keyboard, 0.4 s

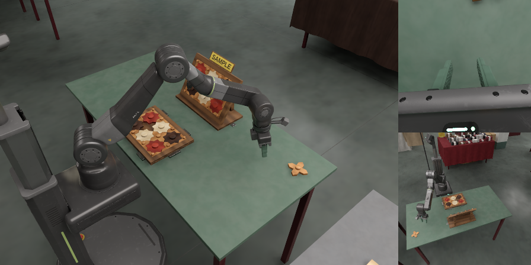R 260 987 978, 16 99 1, 6 0 -100, 42. Base. Camera 1061, 0 67 74, 100 0 0

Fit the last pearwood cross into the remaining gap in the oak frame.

> d90 f2 s28 l2
